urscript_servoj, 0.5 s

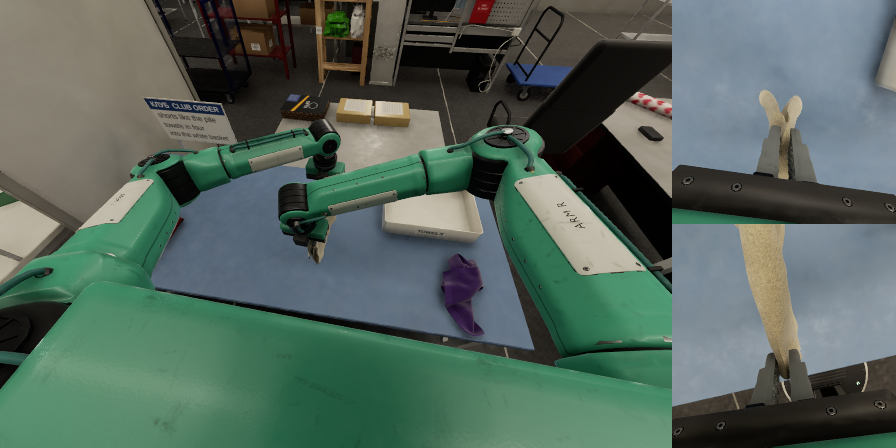R joints 86 -4 -107 99 -107 78 -70, 441 144 249, 18 -1 -98, -6 -100 0, 11. L joints 69 30 -78 88 71 -90 53, 634 136 250, 0 0 -100, -5 -100 0, 10. Torso joints 830. Base. Head 10 55. Camera 128 15 810, 56 10 -82, 17 -98 0
servoj([1.5077, -0.0672, -1.8648, 1.7263, -1.8591, 1.3561, -1.2191]) # right
rq_move(228) # right
servoj([1.2050, 0.5171, -1.3658, 1.5290, 1.2465, -1.5726, 0.9253]) # left
rq_move(233) # left
set_torso([0.830])
set_base([0.000, 0.000, 0.0000])
set_head([0.1756, 0.9585])

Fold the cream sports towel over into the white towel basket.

servoj([1.5081, -0.0674, -1.8651, 1.7279, -1.8592, 1.3564, -1.2194]) # right
rq_move(239) # right
servoj([1.2056, 0.5188, -1.3649, 1.5298, 1.2468, -1.5731, 0.9244]) # left
rq_move(242) # left
set_base([0.000, 0.000, -0.0001])
